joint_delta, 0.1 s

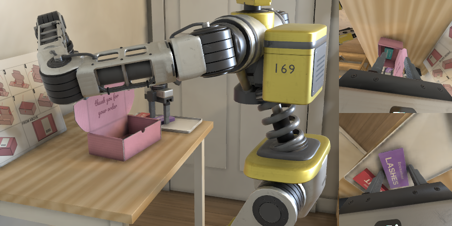R joints 78 48 -101 77 87 -69 -43, 501 -315 20, 0 0 -100, -96 29 0, 67. L joints 78 37 -64 87 93 -93 -42, 499 130 222, 0 -34 -94, 100 -1 0, 50. Torso joints 383. Base. Camera -304 1020 510, 47 -83 -29, -87 -49 -3

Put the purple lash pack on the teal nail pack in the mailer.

R500500500500500500500485 B500500500
